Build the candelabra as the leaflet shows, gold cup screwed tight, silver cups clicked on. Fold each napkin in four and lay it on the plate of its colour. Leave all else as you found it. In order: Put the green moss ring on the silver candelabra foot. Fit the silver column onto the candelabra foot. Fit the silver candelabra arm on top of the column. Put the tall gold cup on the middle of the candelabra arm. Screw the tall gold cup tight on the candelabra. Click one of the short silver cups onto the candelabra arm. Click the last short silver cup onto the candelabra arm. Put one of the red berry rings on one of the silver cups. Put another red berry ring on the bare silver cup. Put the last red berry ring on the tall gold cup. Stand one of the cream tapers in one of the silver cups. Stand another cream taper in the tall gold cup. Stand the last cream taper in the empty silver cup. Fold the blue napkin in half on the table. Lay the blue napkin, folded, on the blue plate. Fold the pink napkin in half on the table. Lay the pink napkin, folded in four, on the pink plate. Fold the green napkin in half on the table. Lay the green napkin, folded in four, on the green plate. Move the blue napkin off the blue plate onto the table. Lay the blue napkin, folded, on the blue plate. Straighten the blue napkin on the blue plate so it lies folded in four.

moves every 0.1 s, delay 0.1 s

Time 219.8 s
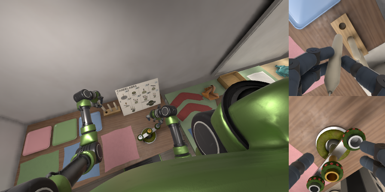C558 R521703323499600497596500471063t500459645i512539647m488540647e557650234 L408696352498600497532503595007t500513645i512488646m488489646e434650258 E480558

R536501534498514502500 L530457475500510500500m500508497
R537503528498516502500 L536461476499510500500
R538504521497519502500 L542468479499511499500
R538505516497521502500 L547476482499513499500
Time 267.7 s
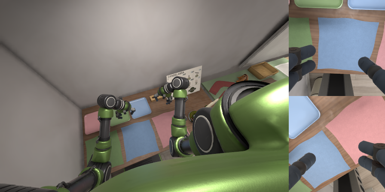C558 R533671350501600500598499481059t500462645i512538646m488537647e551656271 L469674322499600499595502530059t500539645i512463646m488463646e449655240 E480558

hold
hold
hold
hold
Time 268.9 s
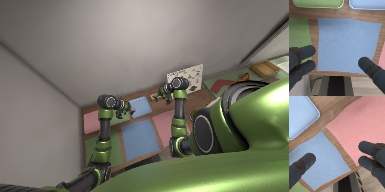C558 R533672350501600500598499481059t500462645i512538646m488537647e549655270 L468675322498600499595502530059t500539645i512463646m488463646e447654239 E480558

R499529499e500528500 L499529498e500528499
R500526498e500528501 L500526498e500528501
R500526498e500528501 L500526499e500528501
R500524499e500528502 L500524499e500528502
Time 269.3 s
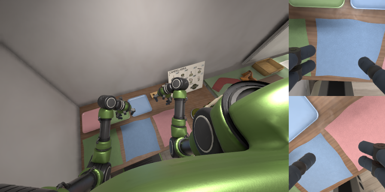C558 R533673350501600500598499481059t500462645i512538646m488537647e549655269 L468675322498600499595502530059t500539645i512463646m488463646e447654239 E480558

R500518499e500525504 L500518499e500525504
L500510499
hold
hold
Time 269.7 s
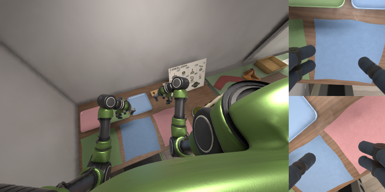C558 R533671349501600500598499481059t500462645i512538646m488537647e549656270 L468674322498600499595502530059t500539645i512463646m488463646e447655239 E480558

hold
E501500
E514507
E540521
E565535
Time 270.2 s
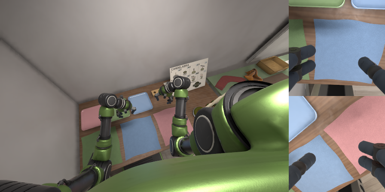C559 R536671349501600500597499478059t500462645i512538646m488537647e550656269 L471673323498600499596502527059t500539645i512463646m488463646e447655242 E482559

E575540
E561533
hold
hold
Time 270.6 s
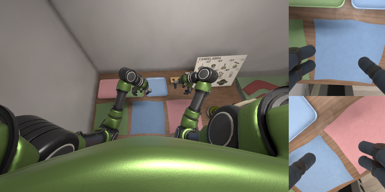C567 R567669337501600499587499451059t500462645i512538646m488537647e557654257 L497672331498600500600502499059t500539645i512463646m488463646e451653259 E498568

hold
hold
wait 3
R497502496500499500500 L500503499
R494505491500498500500 L502508500
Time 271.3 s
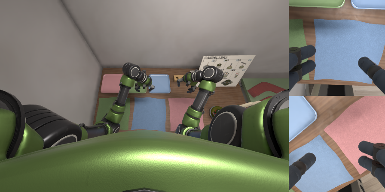C568 R570669335501600499586499448059t500462645i512538646m488537647e558654255 L500671331498600500600502495059t500539645i512463646m488463646e451653261 E500569

R487510482500496500500 L504516500
R481515473500494500500 L507524500
R475521464500492500500 L509532500
R472524459500491500500 L511537501
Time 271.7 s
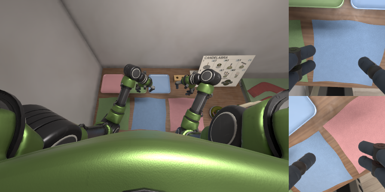C568 R567672331501600499587499452059t500462645i512538646m488537647e556654250 L501676332498600499600502495059t500539645i512463646m488463646e451653260 E500569

R470526456500490500500 L512540502
R469527455500490500500 L512542502
R468528454500490500500 L512543502
R468528454500490500500 L512543502
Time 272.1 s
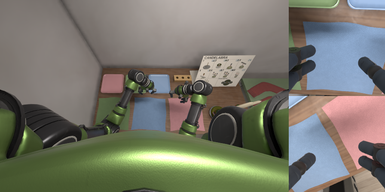C568 R558680317501600499592499461059t500462645i512538646m488537647e551651232 L505689333498600499600502495059t500539645i512463646m488463646e451653259 E500569

R468527454500490500500 L512542502
R468527454500489500500 L511542502
R468528455500488500500 L510543501501499499500
R467528456500487500500 L509543500
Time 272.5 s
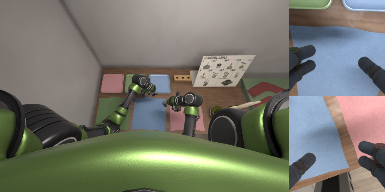C568 R547689303502600499596498472059t500462645i512538646m488537647e551645214 L509703334498600499600502495059t500539645i512463646m488463646e452653260 E500569

R464529458500489500500 L507544500
R462530461500491500500 L505543500
R459530464500494501500 L503541500
R458530468501495501500 L502536499
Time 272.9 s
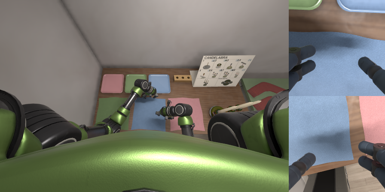C568 R538697291503600499599497484059t500462645i512538646m488537647e564638202 L511715335498600500600502496059t500539645i512463646m488463646e453653261 E500569

R455530471501495501500 L502527499
R454531474500494501500 L501519499
R454535477500494501500
R458539480500495501500 L500505500
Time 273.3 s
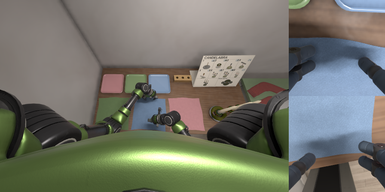C568 R524708280503600500599497490059t500462645i512538646m488537647e588637209 L512727335498600500600502496059t500539645i512463646m488463646e453653263 E500569

R467542486
R478542491
R487534496
R493525498
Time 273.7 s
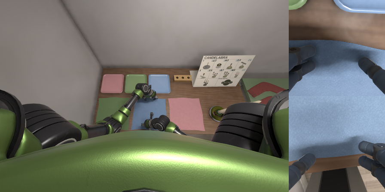C568 R511722274503600500600497495059t500462645i512538646m488537647e595641225 L512729334499600500600501496059t500539645i512463646m488463646e453652262 E500569

R496514499
hold
hold
hold
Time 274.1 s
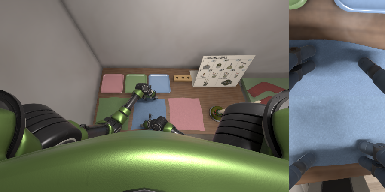C568 R510729274502600500600498495059t500462645i512538646m488537647e593643228 L512729335499600500600501496059t500539645i512463646m488463646e453652263 E500569

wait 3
R500500500 L500499500
hold
hold
R500500499
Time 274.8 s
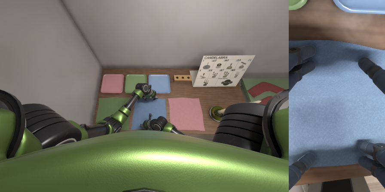C568 R510729274502600500600498495059t500462645i512538646m488537647e593643228 L513729335499600500600501496059t500539645i512463646m488463646e454652263 E500569

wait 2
L500501499
R500502499 L499502499
R499503499 L499503499
R499505499 L499504499
R499504500 L499504499
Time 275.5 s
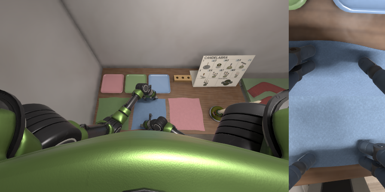C568 R510729274502600500600498495059t500462645i512538646m488537647e593643228 L513729335499600500600501496059t500539645i512463646m488463646e454652263 E500569

R500504500 L499504499
hold
Rt500499501
Lt500500501
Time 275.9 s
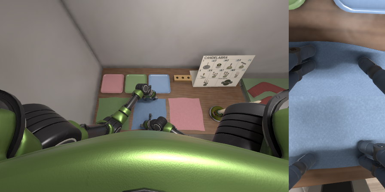C568 R510730274502600500600498495059t500462645i512538646m488537647e593643228 L512730335499600500600501496059t500539645i512463646m488463646e454652263 E500569

hold
hold
Rt500505500i500495500m500495500 Lt500495500i500505500m500505500
hold
Rm500495500
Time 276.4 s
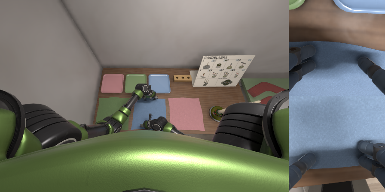C568 R510730274501600500600499495058t500462645i512537646m488537647e593643228 L513730335499600500600501496058t500538646i512463646m488463646e454652263 E500569

Rt500505500i500495500m500495500 Lt500495500i500505500m500504500
Rt500505500i500495500m500495500 Lt500495500i500505500m500504500
Ri500495500m500495500 Lm500504500
Rt500505500i500495500m500495500 Lt500495500i500505500m500504500
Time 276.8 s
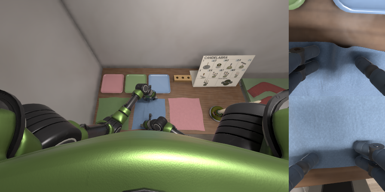C568 R510730274501600500600499495048t500467645i512531647m488532647e593643228 L513730335499600500600501496048t500533645i512469646m488469646e454652263 E500569

Ri500495500m500495500 Lt500495500i500505500m500504500
Rt500504500i500495500m500495500 Lm500504500
Rt500504500i500495500m500495500 Lt500495500i500505500m500504500
Rt500504500i500495500m500495500 Lt500495500i500505500m500504500
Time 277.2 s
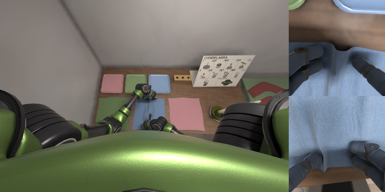C568 R510730274501600500600499495039t500470645i512526647m488527647e593643228 L513730335499600500600501496039t500529645i512474646m488473646e454652263 E500569

Rt500504500i500495500m500495500 Lm500504500
Rt500504500i500495500m500495500 Lt500496500i500505500m500504500
Rt500504500i500495500m500495500 Lt500496500i500504500m500504500
Rt500504500i500495500m500495500 Lt500496500i500504500m500504500
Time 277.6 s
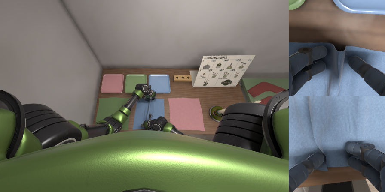C568 R510730274501600500600499495031t500474645i512521647m488522647e593643228 L513730335499600500600501496031t500525645i512478646m488477646e454652263 E500569

Rt500504500i500495500m500495500 Lt500496500i500504500m500504500
Rt500504501i500495500m500495500 Lt500496500i500504500m500504500
R500502499i500495500m500495500 Li500504500m500504500
Rt500504500i500495500m500495500 Lt500496500i500504500m500504500
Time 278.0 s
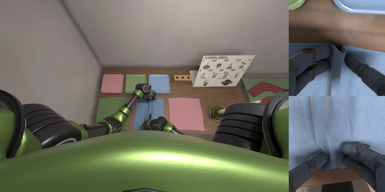C568 R510730274502600500600498495020t500478645i512514647m488516646e593643228 L513730335499600500600501496021t500520645i512483646m488482646e454652263 E500569

Rt500505500i500495500m500495500 Lt500497501i500504501m500504501
Rt500505500i500495500m500495500 Lt500497501i500504501m500504501
Rt500504500i500495500m500495500 Lt500496500i500505500m500504500
Rt500504500i500495500m500495500 Lt500495500i500506500m500506500
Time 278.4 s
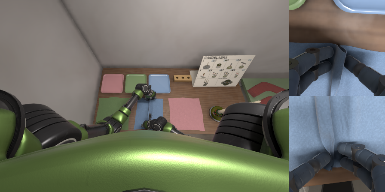C568 R510730274502600500600498495010t500483645i512509647m488511647e593643228 L513730335499600500600501496013t500516645i512487647m488486647e454652263 E500569

Rt500504500i500495500m500495500 Lt500495500i500506500m500506500
Rt500504500i500495500m500495500 Lt500496500i500505500m500505500
Rt500504500i500495500m500495500 Lt500496500i500505500m500505500
Rt500500501m500494500 Lt500496500i500505500m500506500
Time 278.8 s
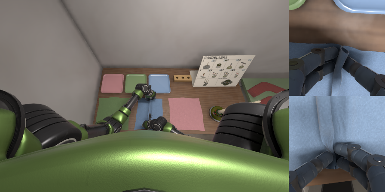C568 R510730274502600500600498495002t500486645i512504647m488506647e593643228 L512730335499600500600501496001t500511645i512494647m488492647e454652263 E500569

Rt500506498i500495498m500495498 Lt500495500i500505500
Rt500519491i500485492m500485492 Lt500499499i500502499m500502499
Rt500530482i500477486m500477486 Lt500486493i500512494m500511494
Rt500532480i500475485m500475485 Lt500475485i500521488m500521488
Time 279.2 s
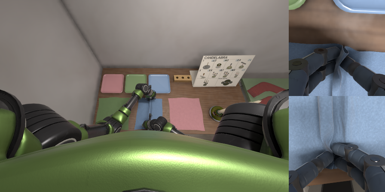C568 R510730274502600500600498495000t500487645i512501646m488503646e593643228 L512730335499600500600501496000t500510646i512496648m488495648e454652263 E500569

Lt500467479i500527484m500527484
Li500526485
Lt500469480m500524486
hold
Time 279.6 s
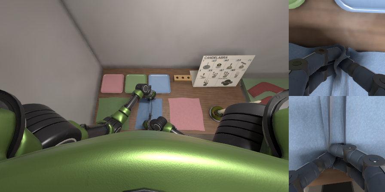C568 R510730274502600500600498495000t500489644i512499645m488502645e593643228 L512730335499600500600501496000t500508644i512497646m488498646e454652263 E500569

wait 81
R501501498 L499500501
R501499498 L499499501
R501496498 L499496501
R500493498 L500492500
R500490498 L500489500
R500488498 L500487500
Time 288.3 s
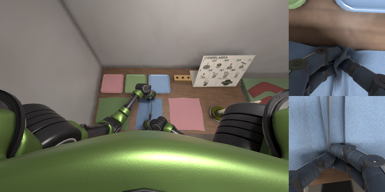C568 R510729274502600500600498495000t500489644i512499645m488502645e593643228 L512729334499600500600501496000t500508644i512498646m488498646e453652263 E500569

R500487498 L500486501
R500486498m500477486 L500485501
R500486498 L500485501
R500486498 L499485501
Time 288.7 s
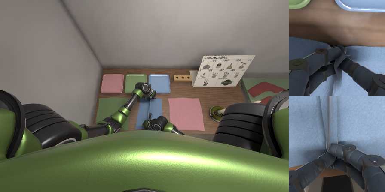C568 R510725274502600500600498495000t500489644i512499645m488502645e594642227 L512725334499600500600501496000t500508644i512498646m488499646e453653262 E500569

R500487499 L499486501
R500489499 L500488501
R500492498 L500490500
R499494498 L500493500
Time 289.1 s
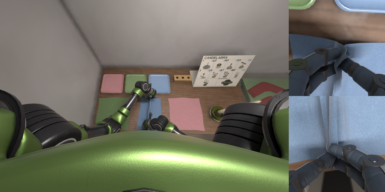C568 R510721274502600500600498495000t500489644i512499645m488502645e595641226 L512721334499600500600501496000t500508644i512498646m488499646e453653261 E500569

hold
hold
R500499498
hold
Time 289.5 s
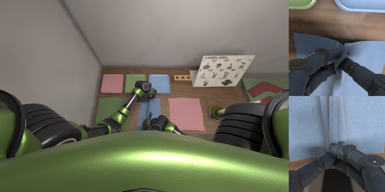C568 R510720274502600500600498495000t500489644i512499645m488502645e595641226 L512720334498600500600501496000t500508644i512498646m488499646e453653261 E500569

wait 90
R500497498 L500495501
R500493498 L500492501
R500486498 L500485501
R500480498500499500500 L499479500
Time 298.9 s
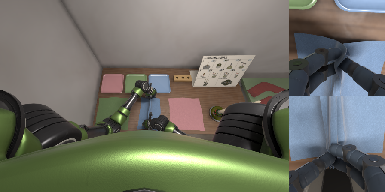C568 R510719274502600500600498495000t500489644i512499645m488502645e595641226 L512719334499600500600501496000t500508644i512498646m488499646e453653261 E500569

R500473498 L499472500
R500468498 L499467500
R501466499 L499464501501499500500
R503465499500498500500 L499464502501498500500
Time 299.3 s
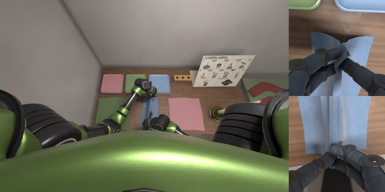C568 R510711274502600501600498496000t500489644i512499645m488502645e597640225 L512711334499600500600501496000t500508644i512498646m488499646e452653260 E500569

R508468501500495499500 L498467504501494499500
R515472503501492498500 L496471505502490499500
R522479505502489497500 L494477507502487498500
R526484507502487497500 L493483508502485497500
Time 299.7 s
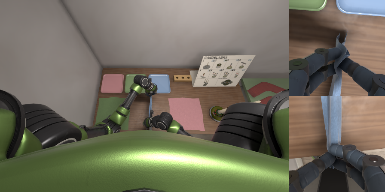C568 R512701275502600501600498500000t500489644i512499645m488502645e596639222 L512701335499600501600501501000t500508644i512498646m488499646e452653260 E500569

R528488509502486496500 L492487508503483497500
R529490510502485496500 L492490507503482496500
R529492511502485496500 L492491506503482496500
R529493512502485496500 L493492505503483496500
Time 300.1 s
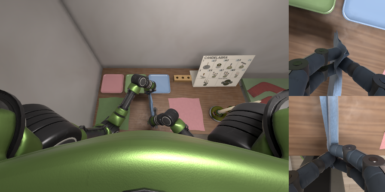C568 R521696278505600505599494515000t500489644i512498645m488502645e590638212 L509696338502600504598497519000t500508644i512498646m488499646e450653257 E500569

R529495513502486496500 L493494505502483496500
R529496514502487495500 L494496505502483495500
R529499516502488494500 L495499505503483495500
R529501517503489494500 L496501505503484495500
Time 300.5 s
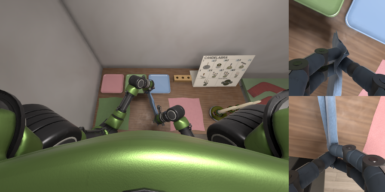C568 R530694283508599509595490530000t500489644i512498645m488502645e578638205 L508694340506600507592492537000t500508644i512498646m488499646e448654254 E500569

R529502519503489494500 L497502504503484494500
R529503519503490494500 L498503504503484494500
R528503520502490493500 L498504503503484494500
R527504520502491493500 L499504503503485494500
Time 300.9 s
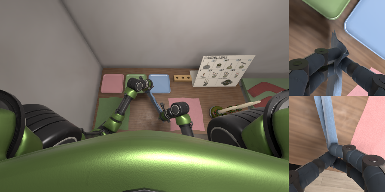C568 R540695290513598514590483541000t500489644i512498645m488502645e567640205 L507695341511599511583485553000t500508644i512498646m488499646e446654250 E500569

R525504519502491494500 L499503502502486494500
R522504518502492495500 L499503502502487494500
R517502513502494495500 L499502501502490495500
R512501509501496496500 L500501500501493497500
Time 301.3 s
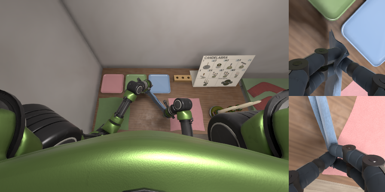C568 R548696297517597518584476549000t500489644i512498645m488502645e560643210 L507696342515598515572478566000t500508644i512498646m488499646e444654246 E500569

R507501504
hold
L499500500
hold
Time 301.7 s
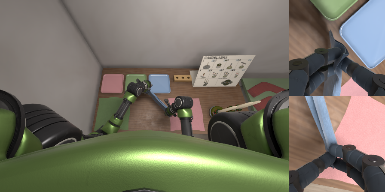C568 R550697300519596520582473551000t500489644i512498645m488502645e559645212 L507696342517597517568476569000t500508644i512498646m488499646e444653245 E500569

hold
hold
hold
hold
